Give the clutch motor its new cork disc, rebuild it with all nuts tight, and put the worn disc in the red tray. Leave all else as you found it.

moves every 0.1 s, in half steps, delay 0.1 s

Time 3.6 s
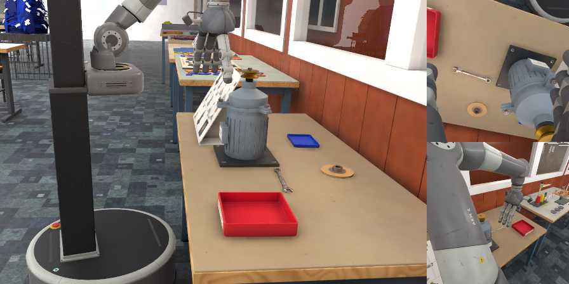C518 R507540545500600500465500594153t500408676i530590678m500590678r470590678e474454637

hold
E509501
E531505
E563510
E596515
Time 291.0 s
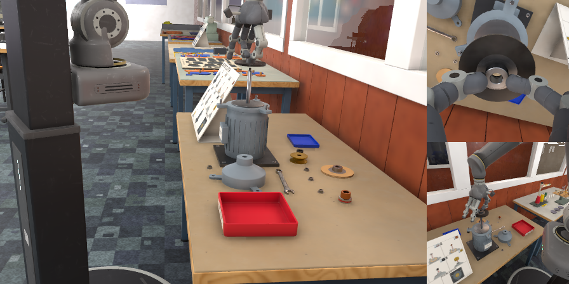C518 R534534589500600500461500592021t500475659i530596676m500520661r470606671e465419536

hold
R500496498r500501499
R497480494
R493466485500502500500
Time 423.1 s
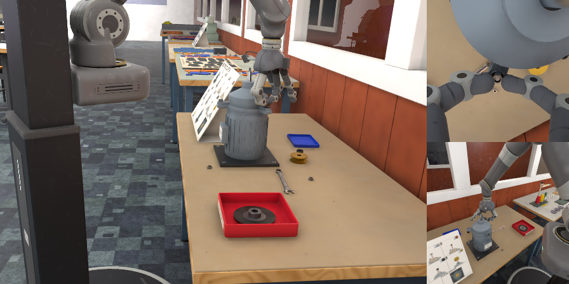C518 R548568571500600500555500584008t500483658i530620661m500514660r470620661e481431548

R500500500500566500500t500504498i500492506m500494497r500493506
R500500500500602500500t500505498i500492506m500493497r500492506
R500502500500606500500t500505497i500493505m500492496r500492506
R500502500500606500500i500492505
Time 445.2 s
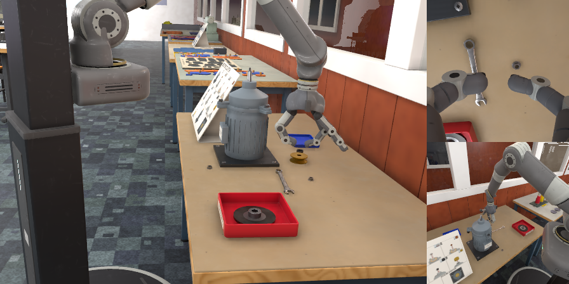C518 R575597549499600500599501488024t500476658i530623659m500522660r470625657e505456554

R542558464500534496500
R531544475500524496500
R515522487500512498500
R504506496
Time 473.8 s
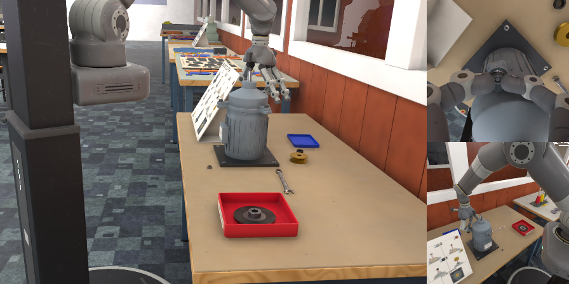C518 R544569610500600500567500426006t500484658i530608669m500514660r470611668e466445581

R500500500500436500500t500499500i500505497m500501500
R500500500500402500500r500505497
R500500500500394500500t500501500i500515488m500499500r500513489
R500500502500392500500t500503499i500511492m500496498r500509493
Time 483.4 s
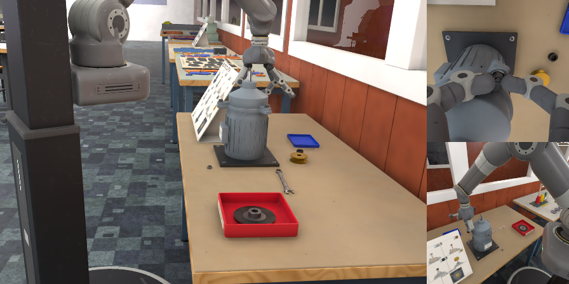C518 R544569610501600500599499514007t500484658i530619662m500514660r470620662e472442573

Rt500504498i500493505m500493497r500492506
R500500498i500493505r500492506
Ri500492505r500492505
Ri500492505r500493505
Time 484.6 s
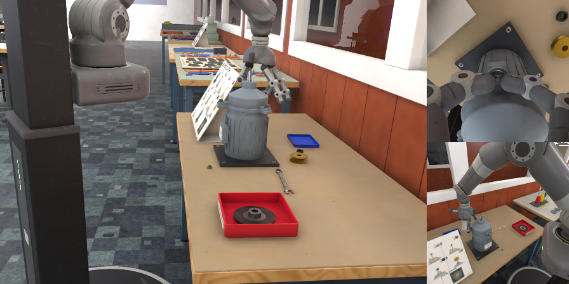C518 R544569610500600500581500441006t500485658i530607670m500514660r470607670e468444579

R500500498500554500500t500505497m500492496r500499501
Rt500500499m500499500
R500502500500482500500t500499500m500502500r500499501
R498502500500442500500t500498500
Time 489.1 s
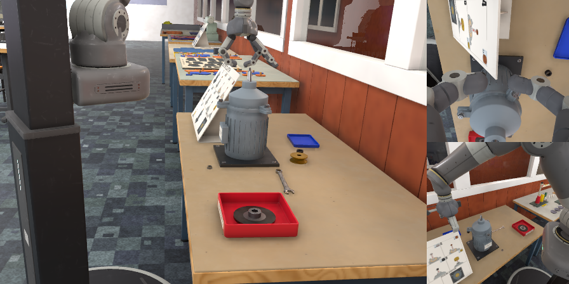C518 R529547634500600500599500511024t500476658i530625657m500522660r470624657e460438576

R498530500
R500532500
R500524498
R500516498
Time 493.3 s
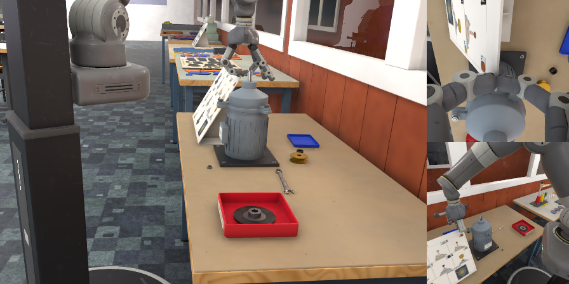C518 R530554626500600501599500512000t500487658i530595676m500507660r470607671e461436574

Rt500497500m500502500
Rt500496500m500504500r500503498
R500500502t500495500m500505500
Rt500489501i500514492m500513501r500514490
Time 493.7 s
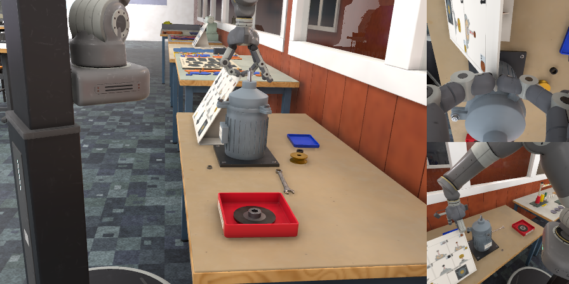C518 R530555626500600500599500512003t500484658i530596676m500510659r470601674e461436574

Rt500492500i500519489r500512492
Ri500520488m500509500r500518487
Ri500516488r500513490
Ri500511492r500508494
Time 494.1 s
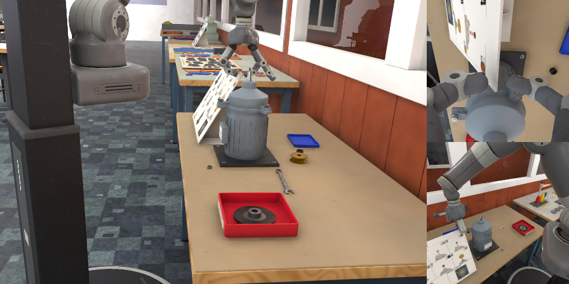C518 R530555626500600501599500512022t500476658i530615665m500521660r470614666e461436574

Ri500507494m500501500r500506495
Rr500506495
hold
R500500498i500501499r500503497
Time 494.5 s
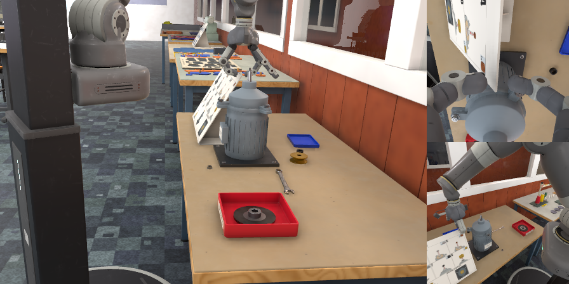C518 R530555626500600501599500512024t500475658i530624658m500522660r470622659e461436574

hold
hold
R502480500t500497500m500503500r500503497
R504462498
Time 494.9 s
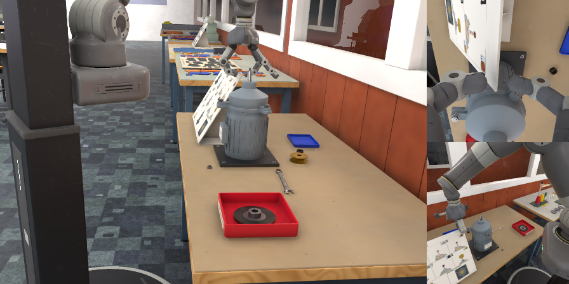C518 R530554626500600500599500512024t500475658i530624657m500522660r470621660e461436574

R513466493m500503500
R527482487
R548498480
R565512476
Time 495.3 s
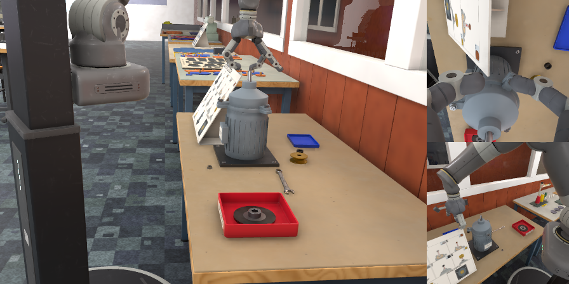C518 R534548624500600501599500512030t500472658i530624657m500525660r470622660e462435572

R577526469
R586534466
R588538464
R586540464
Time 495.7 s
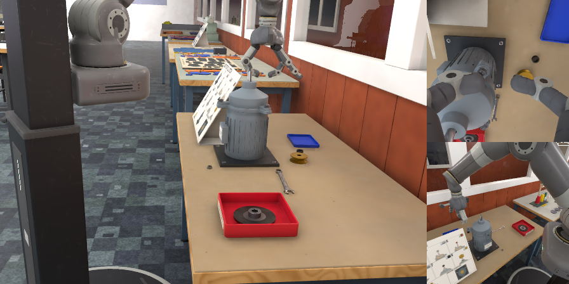C518 R552554617500600500599500512030t500472658i530624657m500526660r470622660e473441573

R584542464
R584544466
R579552467
R573560471
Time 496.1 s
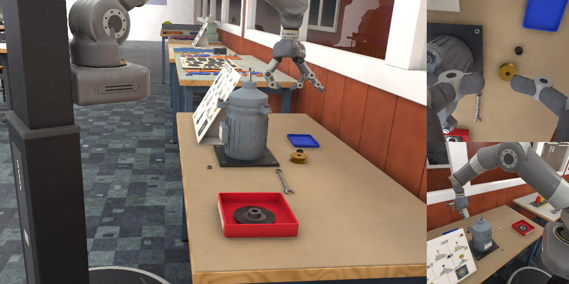C518 R571564609499600500599500512030t500472658i530624657m500526660r470622660e487452573

R563572476r500504496
R550584479
R536592485
R523596492r500505496e529566509
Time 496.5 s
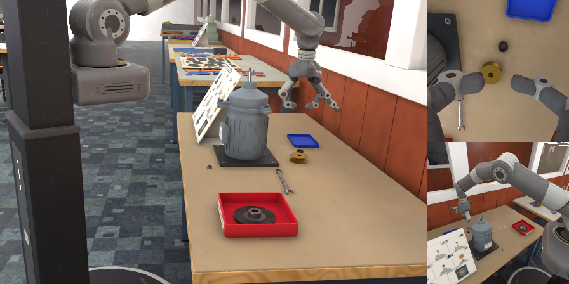C518 R584581604499600500599501512031t500472657i530624657m500526660r470622660e500467572

R512596497
R504594498r500503497
R500578500
R498558502
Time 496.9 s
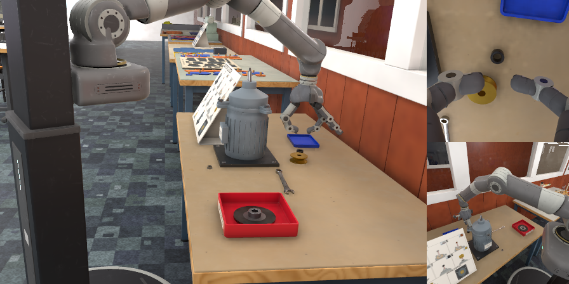C518 R586602603499600500599501512031t500472658i530624657m500526660r470625656e506482573

R498530502
hold
hold
hold
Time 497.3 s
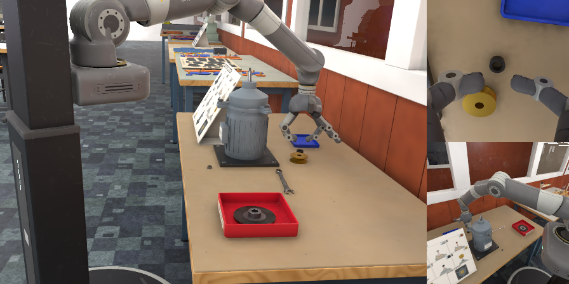C518 R586608603500600500599500512031t500472658i530624657m500526660r470625656e507487574

hold
R500522500
R500542500498500502500
R500548500
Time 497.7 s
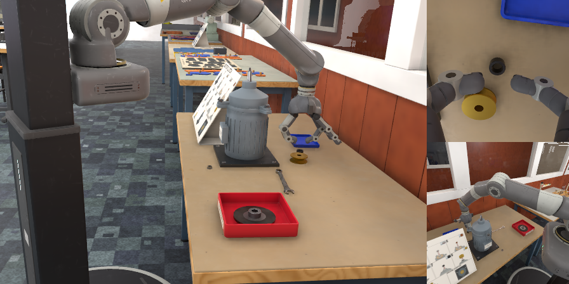C518 R586611603500600500599500512031t500472658i530624657m500526660r470625656e508488574

R500538500
R500528500
R502518500
R500510500
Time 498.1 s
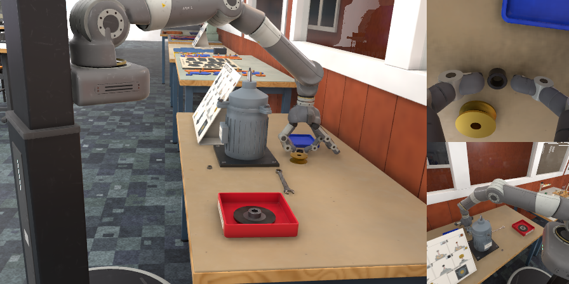C518 R586618603499600499599501512031t500472658i530624657m500526660r470625656e509495574

hold
hold
Rt500504500m500496500
Rt500511500m500489500
Rt500502500i500499501m500497499r500498502
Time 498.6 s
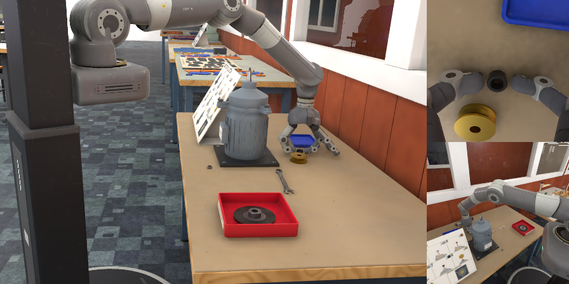C518 R586619603499600500599501512030t500472658i530624657m500525660r470625656e509496574

Rt500501500i500501500m500498500r500500501
Rt500499499i500499501m500496498r500498502
Rt500503498i500494505m500491496r500495504
Rt500506496i500491508m500488494r500491507
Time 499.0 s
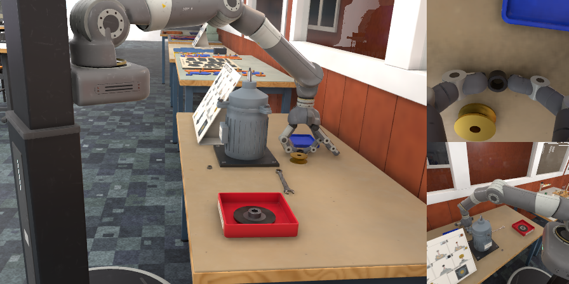C518 R586619603499600500599501512023t500476658i530625657m500521660r470625657e509496574

Rt500506497i500491507m500490495r500491507
Rt500507497i500492506m500490496r500493505
Ri500493505r500494504
Ri500493505r500495503
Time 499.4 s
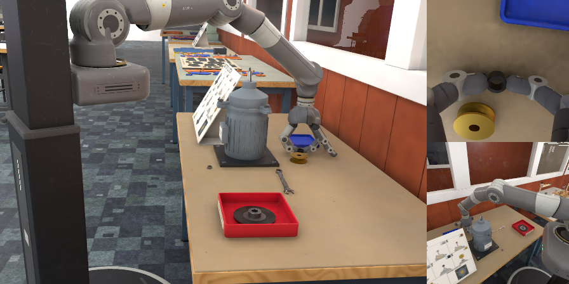C518 R587619603501600500599500512020t500476657i530615665m500519659r470614666e509495574

Ri500493505
R494500499
R494492499i500496503m500489495r500498501
R494478499
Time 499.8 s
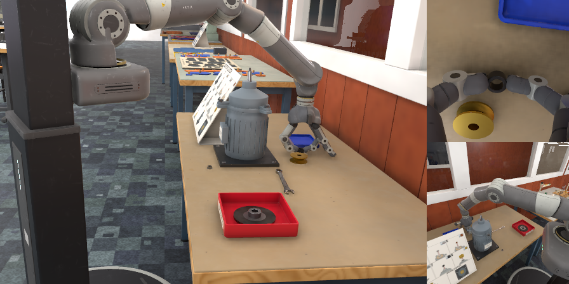C518 R587618603501600500599499512019t500477657i530610669m500519660r470608670e509494574

R498462500
R502438500
R500418498
R500404500
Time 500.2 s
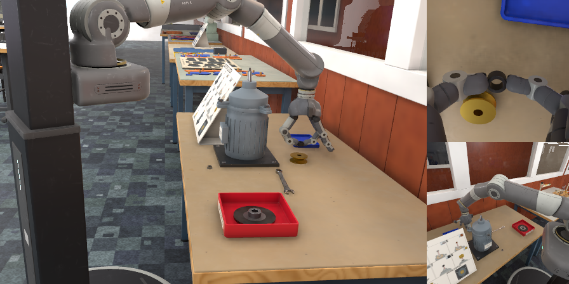C518 R586612603500600500599500512019t500477657i530607671m500519659r470602674e508488574

R498398500
R490398497
R482398494
R471400491
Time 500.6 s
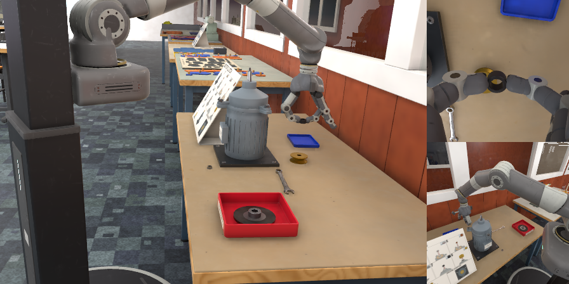C518 R585587603500600500599500512019t500477657i530607671m500519659r470602674e503473572

R461404488e452424495
R447412487
R437420484
R430428479
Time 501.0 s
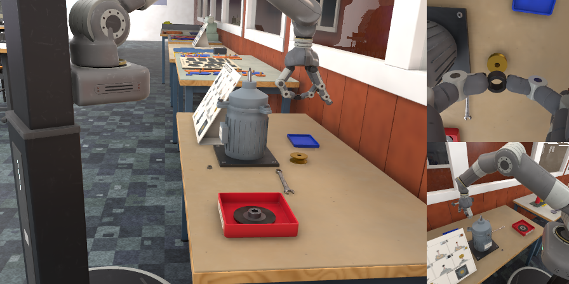C518 R577566601500600500599500512019t500477657i530607671m500519659r470602674e493455570

R424434479
R418438478
R418440478
R418442476
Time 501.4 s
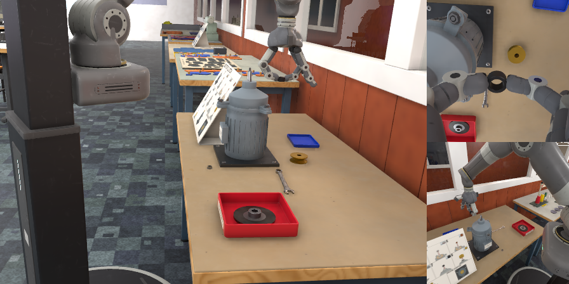C518 R563553597500600500599500512019t500477657i530607671m500519659r470602674e478438564

R418446478
R425456481
R439470482
R455492488
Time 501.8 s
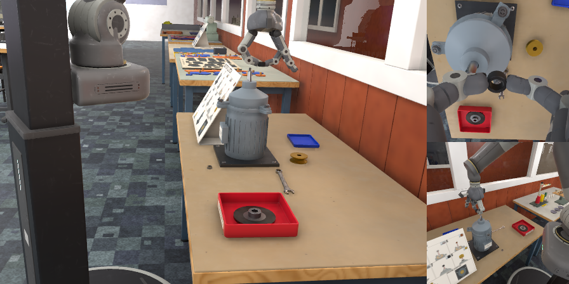C518 R543539591500600500599500512019t500477657i530607671m500519659r470602674e463425554

R467508491
R482508496
R496502500
hold
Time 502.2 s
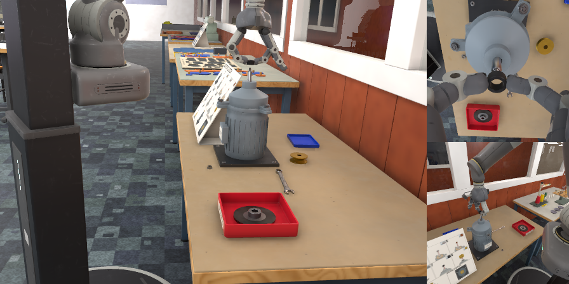C518 R535539589500600500599500512019t500477657i530607671m500519659r470602674e458422551

hold
R500512500
R500524500
R500524500
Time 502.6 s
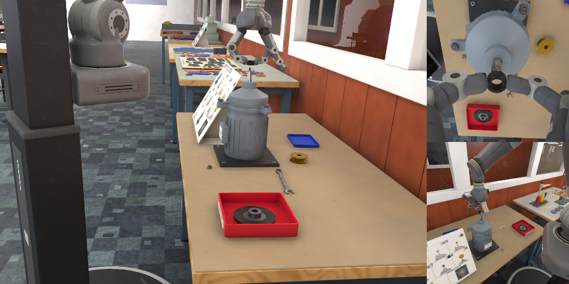C518 R535539589499600500599501512019t500477657i530607671m500519659r470602674e459422551

R500516500
R498512500
R500510500502500498500
R500506500
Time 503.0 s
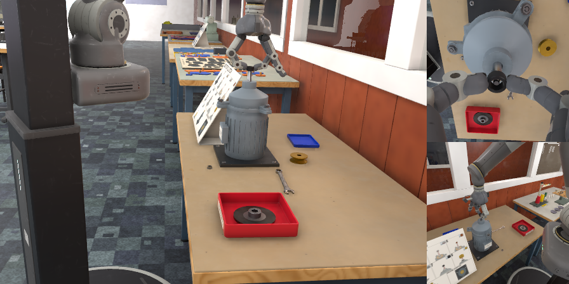C518 R535544589499600500599501512019t500477657i530607671m500519659r470602674e460423553

hold
hold
hold
R500514500
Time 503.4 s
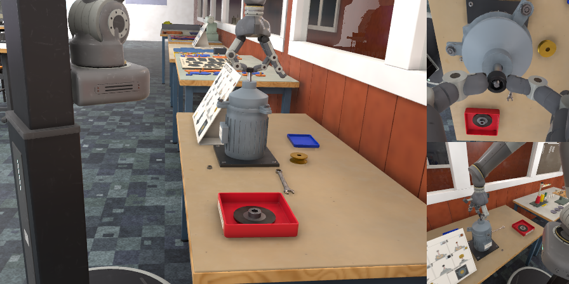C518 R535545589500600500599500512019t500477657i530607671m500519659r470602674e460423553

R500528500
R500528500
R500520500
R500514500
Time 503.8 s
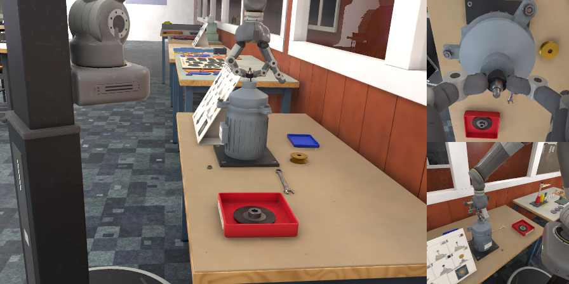C518 R535550589500600500599500512019t500477657i530607671m500519659r470602674e461424554

R500512500
R500508500
hold
hold
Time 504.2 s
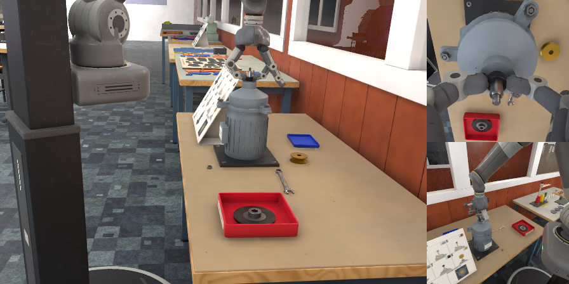C518 R535552589500600500599500512019t500477657i530607671m500519659r470602674e462425555

Rt500505498m500492496r500505497
Rt500502500m500497499r500502499
Rt500499500m500501500r500501500
Rt500498500m500502500
Rt500496500m500503500
Rt500496500m500503500r500499501
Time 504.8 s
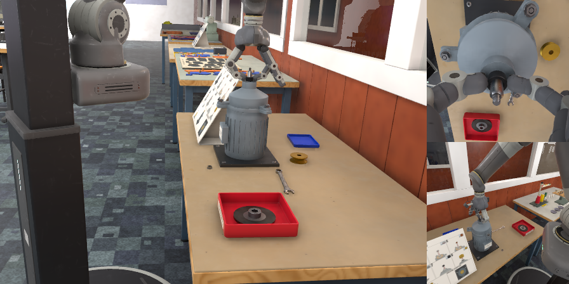C518 R535552589500600500599500512022t500476657i530607671m500521660r470603674e462425555

Ri500503498m500504500r500503498
Rt500499500i500508494r500512492
Ri500511492r500513491
Ri500508494r500518486
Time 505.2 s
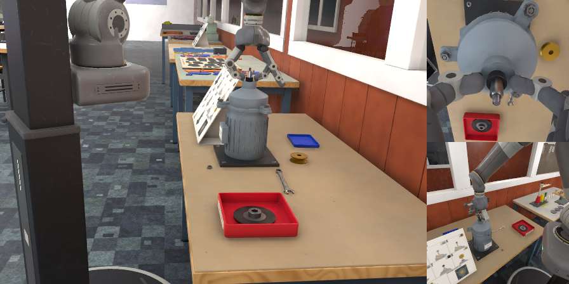C518 R535552589500600500599500512029t500472657i530608670m500524660r470602674e462425555

Ri500513489
Rt500500501r500509493
Ri500508493r500508493
Rr500508493
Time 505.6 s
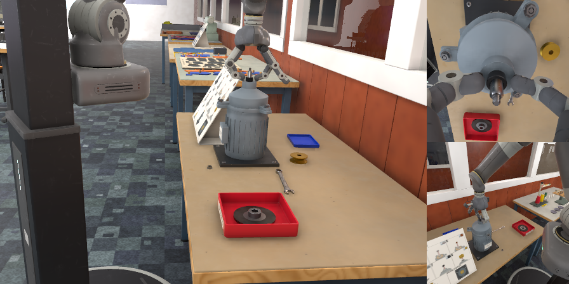C518 R535552589500600500599500512030t500472657i530619662m500525660r470615665e462425555

Rr500505496
R500496500r500505496
R500474500r500505496
R500450500
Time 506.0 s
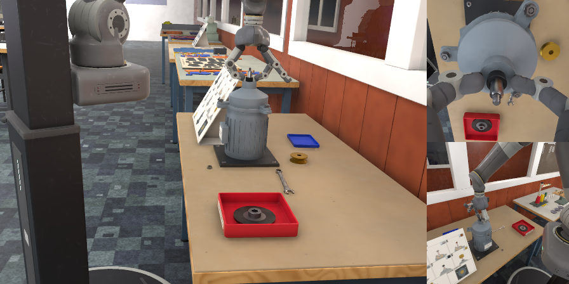C518 R535552589500600500599500512030t500472658i530625657m500525660r470622660e462425555

R500436500
R502440498
R502464500
hold
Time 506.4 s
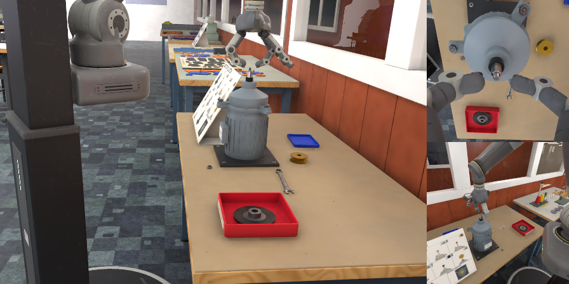C518 R535540589500600501599500512030t500472658i530625657m500525660r470625657e458421550

R500500500
hold
hold
Rt500493508i500495504m500507507r500495504
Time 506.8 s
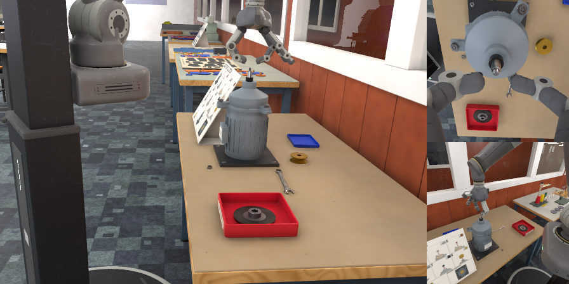C518 R535538589500600500599500512030t500472658i530625657m500525660r470625657e458421550

Rt500474518i500485512m500528518r500485512
Rt500451520i500474517m500550519r500474517
Rt500448512i500472517m500556510r500471517
Rt500461503i500478511
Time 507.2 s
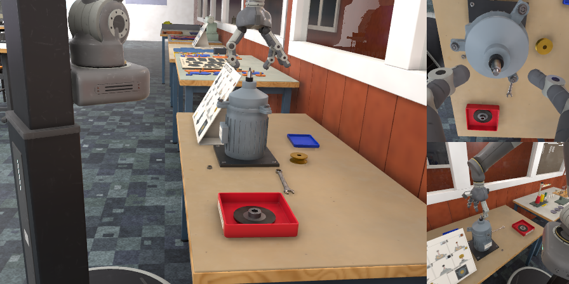C518 R535538589500600500599500512097t500441678i530607670m500561680r470607670e458421550

Rt500476497r500489505
Rt500488497i500495502m500506499
hold
R502500498t500502499i500495501m500496500r500495501
